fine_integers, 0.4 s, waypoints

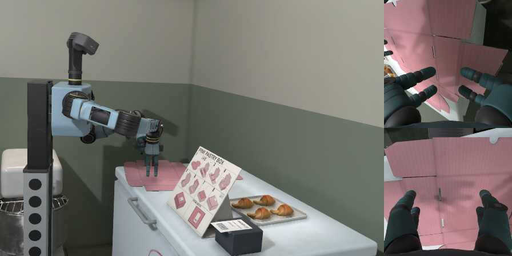R 421 -105 55, -1 10 -99, 0 99 10, 112, tips 19 -66 131, 19 66 131, -19 66 131, -19 -66 131. L 423 200 57, 21 -50 -84, -2 86 -52, 37, tips 19 26 111, 19 -26 111, -19 -26 111, -19 26 111. Base. Camera 217 -2079 612, 19 97 -17, 98 -18 6
42135,-10492,5502,24,-31307,-1581,11170,1854,-6638,13112,1857,6571,13121,-1857,6572,13121,-1857,-6592,13136,42308,20035,5651,-1064,28293,-7863,3663,1853,2638,11068,1857,-2645,11076,-1857,-2643,11077,-1857,2626,11072,0,0,0

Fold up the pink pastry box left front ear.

46554,-7355,5139,29,-31389,-42,11170,1862,-6632,13117,1857,6567,13122,-1857,6567,13123,-1857,-6567,13123,34150,20278,6019,-2589,29656,-8270,3707,1854,2637,11062,1857,-2688,11060,-1857,-2686,11061,-1857,2660,11057,1,-5,1
